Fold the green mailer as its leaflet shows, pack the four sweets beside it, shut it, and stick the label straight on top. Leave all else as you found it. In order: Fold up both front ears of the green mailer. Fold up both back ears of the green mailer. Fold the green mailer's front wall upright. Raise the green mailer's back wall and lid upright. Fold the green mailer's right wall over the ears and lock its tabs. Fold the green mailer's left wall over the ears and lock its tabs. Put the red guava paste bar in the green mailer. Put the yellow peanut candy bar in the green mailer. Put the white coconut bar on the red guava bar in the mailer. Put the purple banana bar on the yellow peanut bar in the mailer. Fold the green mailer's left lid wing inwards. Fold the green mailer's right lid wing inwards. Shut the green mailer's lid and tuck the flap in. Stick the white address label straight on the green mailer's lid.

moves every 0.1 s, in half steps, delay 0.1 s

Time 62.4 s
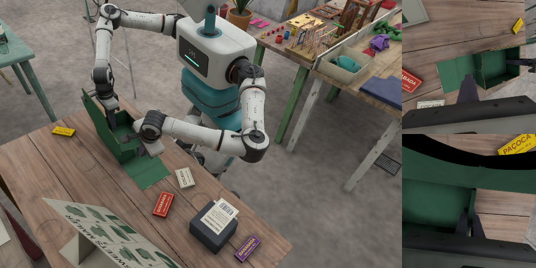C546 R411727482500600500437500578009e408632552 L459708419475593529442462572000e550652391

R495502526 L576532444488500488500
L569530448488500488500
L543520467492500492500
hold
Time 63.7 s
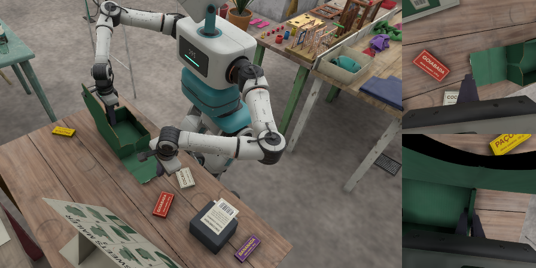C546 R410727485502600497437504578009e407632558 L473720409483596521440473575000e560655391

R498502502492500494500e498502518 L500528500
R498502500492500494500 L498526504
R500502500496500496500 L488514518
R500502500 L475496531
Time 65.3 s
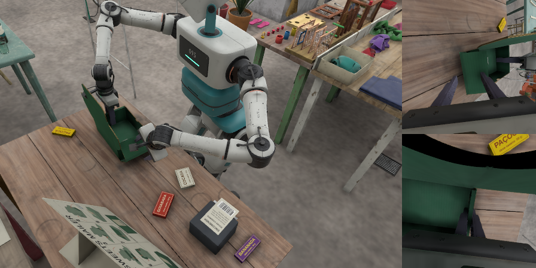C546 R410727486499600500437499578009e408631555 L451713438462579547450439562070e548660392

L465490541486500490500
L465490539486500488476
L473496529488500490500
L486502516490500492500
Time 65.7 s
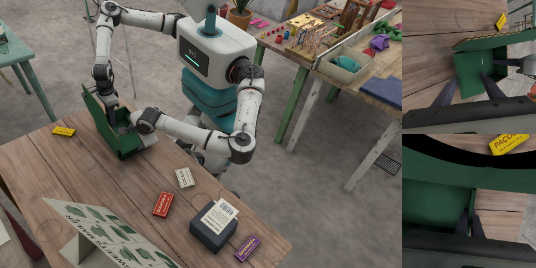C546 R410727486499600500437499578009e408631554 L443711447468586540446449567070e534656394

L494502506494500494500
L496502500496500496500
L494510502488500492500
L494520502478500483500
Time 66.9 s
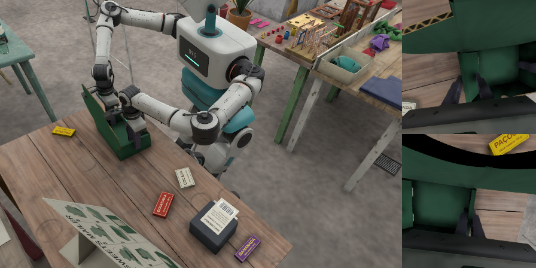C546 R410727486499600500437499578009e408631555 L443720448494600507437491577040e510650404

hold
hold
L500518498498500498490
L502528496492500494490
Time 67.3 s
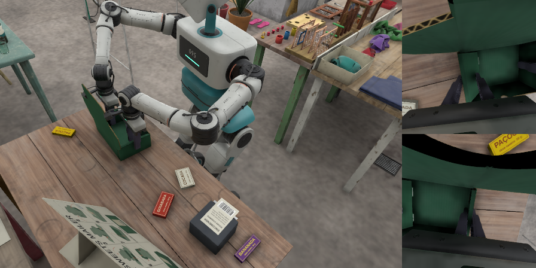C546 R410727486499600500437499578009e408631555 L443721447494600506437492577040e510650404

L504534494490500492492
L504530492490500492500
R498502498500500500500 L498500498500500500500
hold
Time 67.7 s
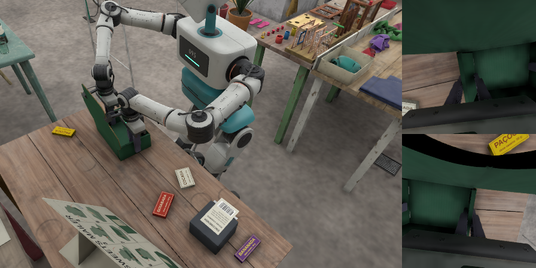C546 R410727486499600500437499578009e408631555 L443725447499600501437498578032e507651406

hold
hold
L500502500
hold
L500510502498500498500
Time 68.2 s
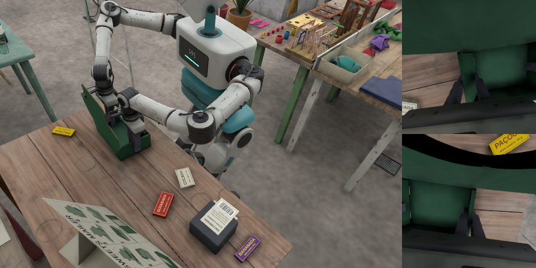C546 R410727485499600500437500578009e408631555 L443724446498600502437497578032e508650405

L500520504496500496500
L498520502
L496514498500500498490
L498506494500500498490
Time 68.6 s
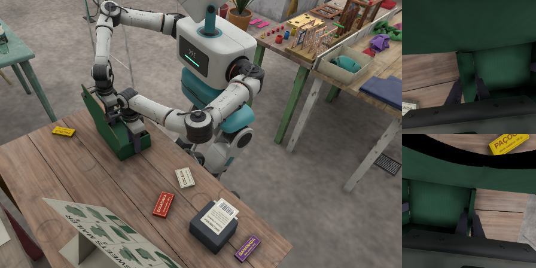C546 R410727485499600500437500578009e408631555 L443726446500600500437500578032e506651407

L502498492500500500490
L506496490
L508498488498500500490
L508498488498500498490
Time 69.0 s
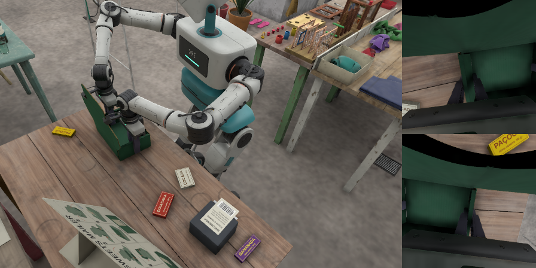C546 R410727485499600500437500578009e408631555 L444726445499600501437499578018e508651405

L504498494498500498492
L502500496498500498494
R500502502
hold
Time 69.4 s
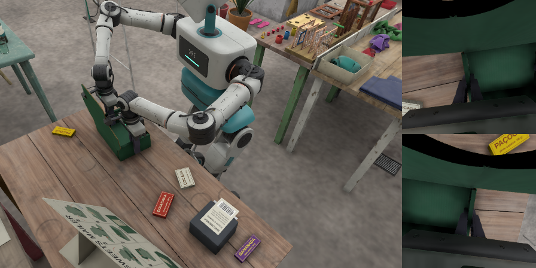C546 R410727485499600500437500578009e408631555 L444726444500600500437500578009e508651405

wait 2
L500510500
L500522502
L500528502
L502532502
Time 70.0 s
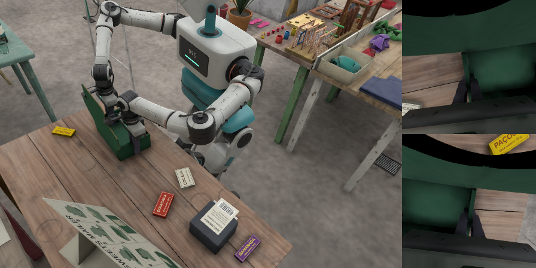C546 R410727485499600500438500578009e408631555 L444727444500600500438500578010e508652405

hold
L502520502
hold
hold
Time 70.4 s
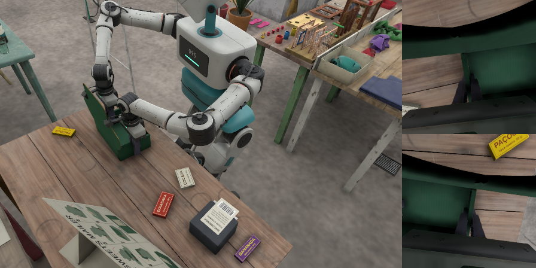C546 R410727485499600500437500578009e408631555 L444729444500600500438500578009e508653405

L498500500500500500500
hold
hold
L500500500
L500500500
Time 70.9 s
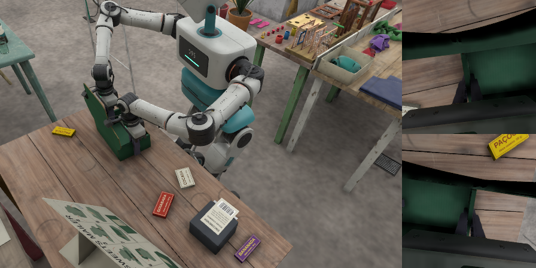C546 R410727485499600500437500578009e408631555 L444729444500600500438500578009e508653405

R500502500500498500521 L500500500500500500521
hold
hold
hold
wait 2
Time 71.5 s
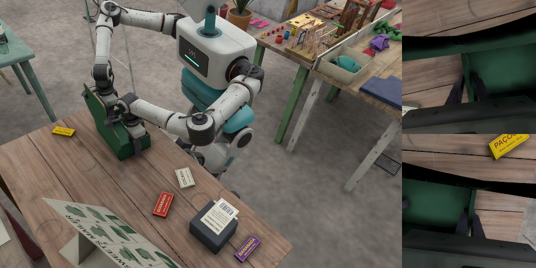C546 R410727485499600500437500578009e408631555 L444729444500600500438500578030e508653405

hold
hold
hold
hold
R500486500 L500490500
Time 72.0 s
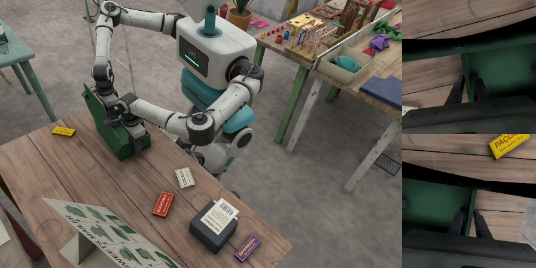C546 R410728485499600500437500578030e408631555 L444729444500600500438500578030e508653405

R500446500 L502454502502500498500
R498410502500502500532 L502418502
R496398510500504500500 L502398500
R489408524500510500500 L508404488500496500540
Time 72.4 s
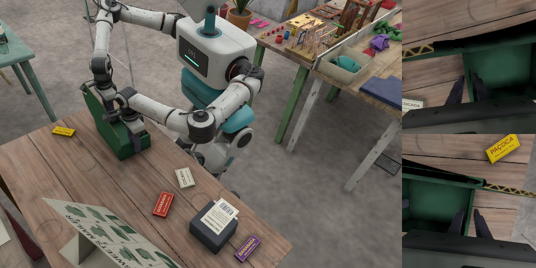C546 R410714486499600500438500578030e409624559 L444717444501600501438500578030e509645405

R475434553502524500500e508466558 L525430457500486500540
R458460575502538498500e506480572 L542460427500478500540
R438474570500548498500e504494568 L550480413500474498540
R421478552500554500500 L552490407500472498525
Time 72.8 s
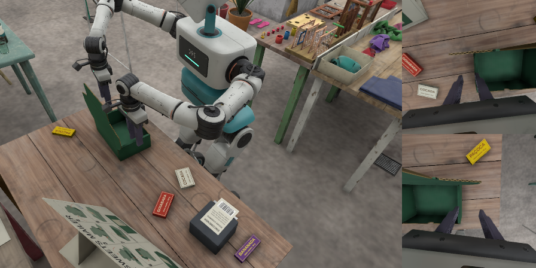C546 R403701498500600500456500590062e411620573 L451703433500600501429499570058e520640398

R407482524502556500500 L555494405498472500500
R400488497502554500500 L557494405498472500500
R401498473500552500500 L555494405500472498500
R405506457500550500500 L553494405500472498500
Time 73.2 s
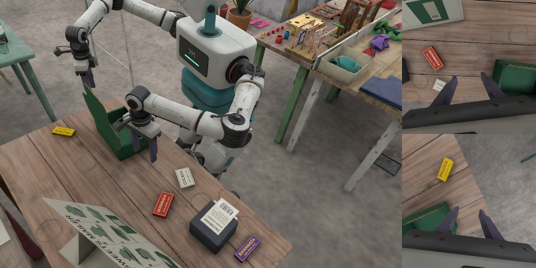C546 R382697502500600500496500600062e410622569 L463702412500600500416500554072e537641392

R413514448500546502500 L552494409500472500500
R425516448500538502500 L548496419498476500500
R457512467500522502500 L529498453498486500500
R484506488 L508498486
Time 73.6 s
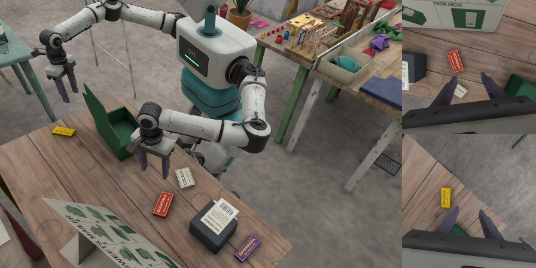C546 R365700492501600500527499596062e409627551 L473701394500600500407500537072e548642391

L500498500
R500500498
R500500498500500502500
R500500498
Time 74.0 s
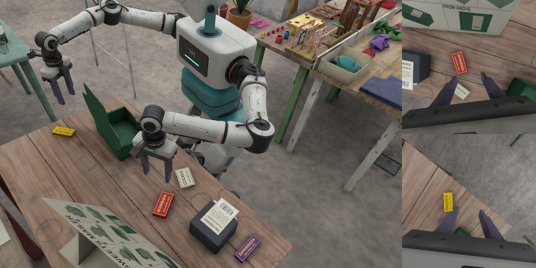C546 R365700491500600500528500596062e409627551 L474700394500600500407500536072e548642391

B504500506
B514500520
R500502496 L500502498 B524501534
B527501538
